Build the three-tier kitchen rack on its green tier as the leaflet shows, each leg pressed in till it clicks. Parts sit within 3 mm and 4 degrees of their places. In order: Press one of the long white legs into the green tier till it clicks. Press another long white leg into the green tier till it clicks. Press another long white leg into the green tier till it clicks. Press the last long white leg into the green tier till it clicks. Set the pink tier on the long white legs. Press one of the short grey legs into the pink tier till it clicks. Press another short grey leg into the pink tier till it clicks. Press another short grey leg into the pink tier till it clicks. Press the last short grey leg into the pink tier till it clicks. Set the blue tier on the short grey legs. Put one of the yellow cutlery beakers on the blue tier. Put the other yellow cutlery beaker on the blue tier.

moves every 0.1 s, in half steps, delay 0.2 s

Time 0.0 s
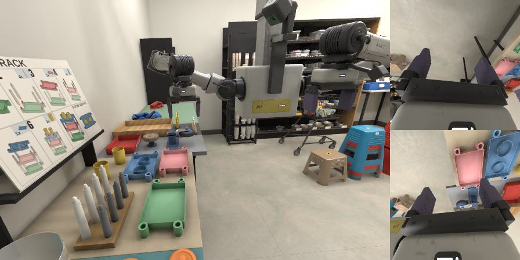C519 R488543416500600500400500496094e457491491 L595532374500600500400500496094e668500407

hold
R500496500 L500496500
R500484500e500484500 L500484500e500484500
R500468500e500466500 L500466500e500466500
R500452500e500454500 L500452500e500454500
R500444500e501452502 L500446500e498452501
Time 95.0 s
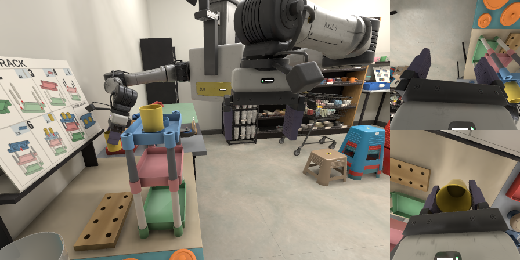C519 R416561412463590479451501587055e396512494 L526529322500600500401500513094e594490367

R559404476503490500500e519448459
R562408470501490502500e525446449
R564410463500490500500e530450446
R566418454500490500500e536454441
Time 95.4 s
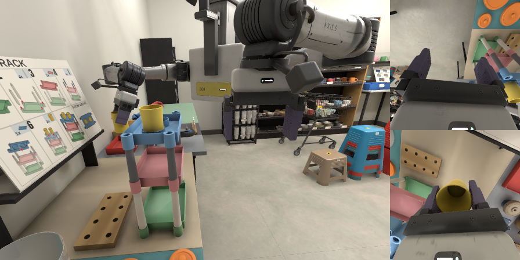C519 R428541408464590477444500583055e398503488 L526529322500600500401500513094e594490367

R568424448500488500500e546454434
R574434441500488500500
R576444434499490498500
R580460429500490500500
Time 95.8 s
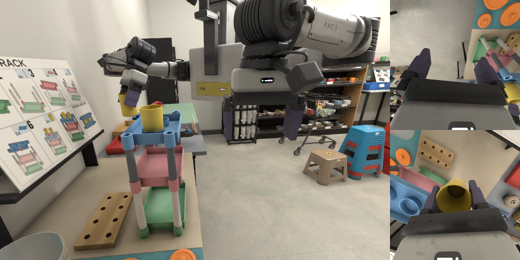C519 R444523397467591474437499578055e408491472 L525529322500600500401500513094e594490367

R583476427498490501500
R585498430498488501500e573488434
R583516437499490498500
R560528456499492498500
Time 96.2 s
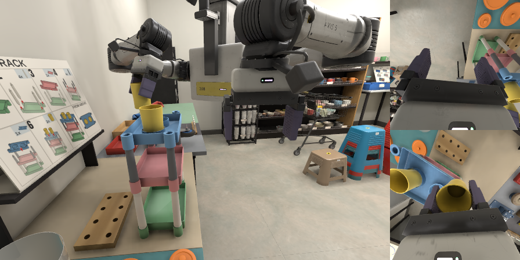C519 R459517384468591472432499574055e419488460 L525528322500600500401500513094e594490367

R535530477498494501500
R514522492
hold
hold
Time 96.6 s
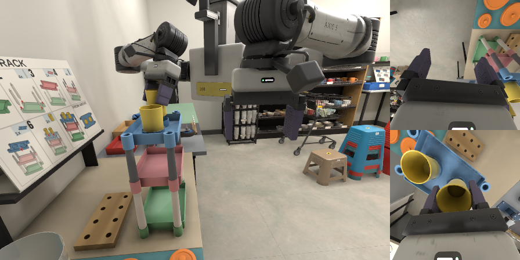C519 R470522376470590470428499570055e430489451 L526528322500600500401500513094e594490367

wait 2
R500506500
R500514497
R502522499
R502526499
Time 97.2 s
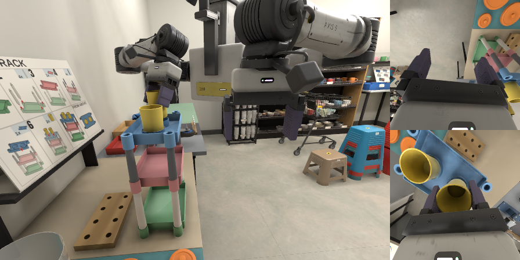C519 R470523376470590470428500570055e430490451 L526528322500600500401500513094e594490367

R500528500
R500524500
R500514500
hold
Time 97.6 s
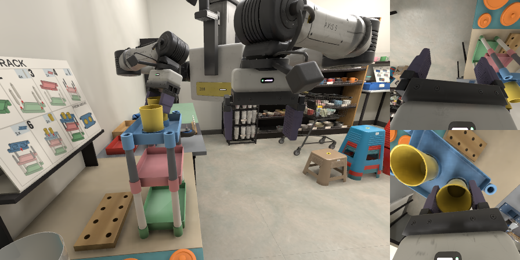C519 R470528375470590470428500570055e430493450 L526528322500600500401500513094e594490367

hold
R501502502502500499513
hold
R500502500500500500500
hold
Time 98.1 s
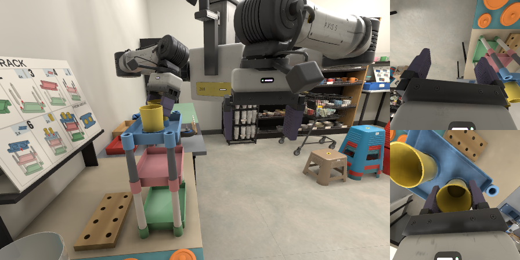C519 R470529375470590470428500570055e430493450 L525528322500600500401500513094e594490367

hold
hold
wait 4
R500492500
R500476500
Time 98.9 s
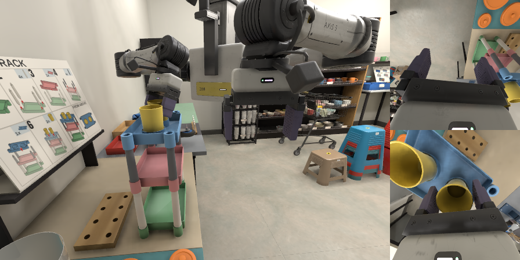C519 R470530375470590470428500570068e430494450 L526528322500600500401500513094e594490367

R500456500
R500436500500498500500
R504432512500494500500e499458508
R512442533500486500500
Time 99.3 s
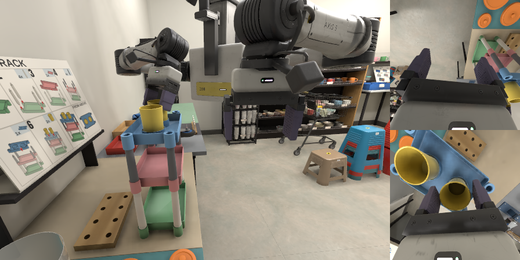C519 R470522376470590470428500570068e430490451 L526528322500600500401500513094e594490367

R518458559500478500500
R525474581500472500500
R530488595500470500500
R530498599500470500500
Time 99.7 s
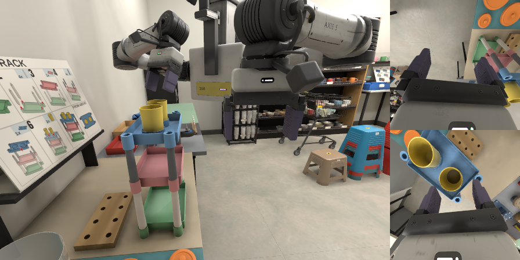C519 R473512384474590466421500561068e427484454 L526528322500600500401500513094e594490367

R525502586502474499526e465498533
R516504563502480499500
R509504536502488499500
R503504515
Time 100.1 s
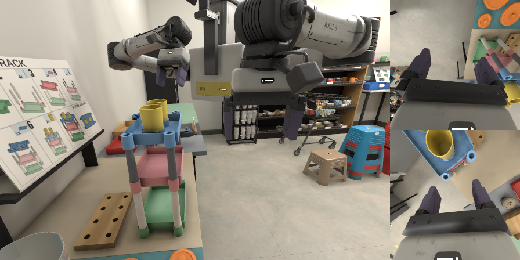C519 R479511402481590461410500544069e419484461 L526529322500600500401500513094e594490367

R502502503
hold
hold
hold
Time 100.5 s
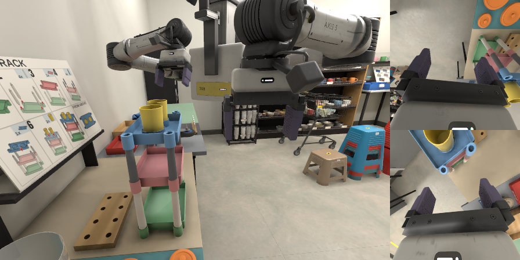C519 R479512406483590461409500541094e417484463 L526528322500600500401500513094e594490367

hold
hold
hold
hold
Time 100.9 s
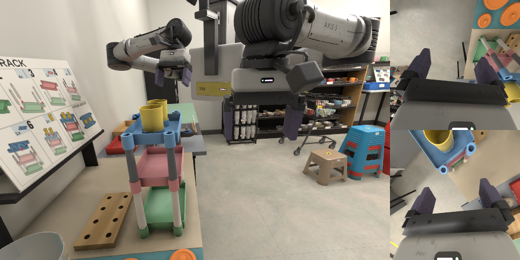C519 R479512405483591461409500541094e417484463 L526528322500600500401500513094e594490367

hold
hold
hold
hold
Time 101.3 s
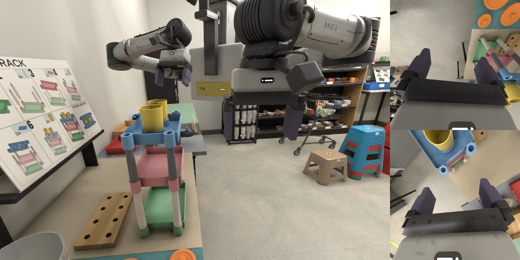C519 R479512405483591461409500541094e417484463 L526528322500600500401500513094e594490367

done
